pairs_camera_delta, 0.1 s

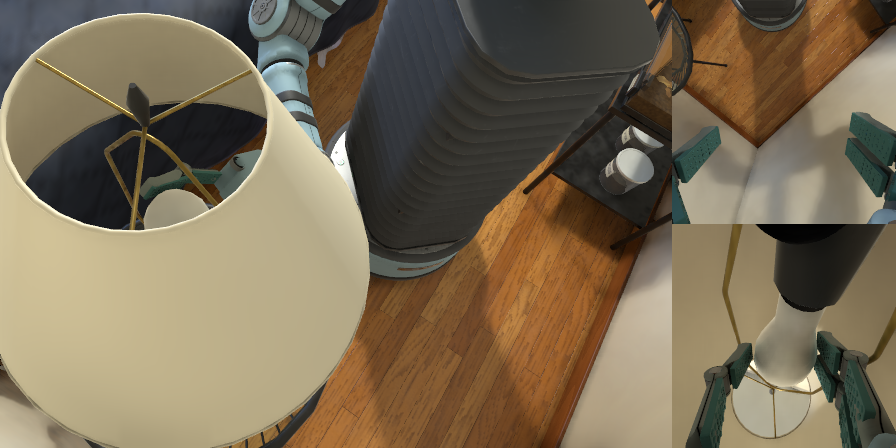R -144 -5 490, -46 26 -85, 61 79 -9, 66. L 519 29 564, -15 38 91, 97 -13 21, 120. Camera 1534, 15 -38 -91

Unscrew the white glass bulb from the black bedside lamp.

R: position x=+1 y=-1 z=+1 rotation rx=+0.1 ry=-0.2 rz=-0.1 grip=+1 | L: position x=+0 y=+1 z=+0
